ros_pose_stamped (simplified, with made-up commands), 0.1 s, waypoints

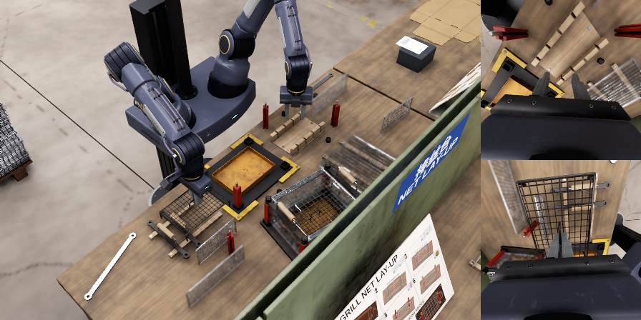R 465 -381 206, 1 -1 -100, -100 0 -1, 4. L 399 152 136, 1 -1 -100, 78 63 0, 44. Base. Camera 1244 -926 1430, -48 46 -75, 71 70 -4
right_pose: {position: {x: 0.4653, y: -0.3808, z: 0.2058}, orientation: {x: -0.706, y: 0.709, z: -0.004, w: 0.000}}
right_gripper: {position: 0.0036}
left_pose: {position: {x: 0.3985, y: 0.1516, z: 0.1358}, orientation: {x: 0.432, y: 0.902, z: -0.001, w: 0.004}}
left_gripper: {position: 0.0436}
base: {forward: 0.0000, left: 0.0000, turn_left: 0.000}

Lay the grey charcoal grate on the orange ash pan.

right_pose: {position: {x: 0.4419, y: -0.3044, z: 0.2199}, orientation: {x: -0.695, y: 0.719, z: 0.003, w: -0.001}}
right_gripper: {position: 0.0000}
left_pose: {position: {x: 0.4255, y: 0.2265, z: 0.1540}, orientation: {x: 0.348, y: 0.938, z: -0.003, w: 0.002}}
base: {forward: 0.0005, left: 0.0004, turn_left: 0.000}
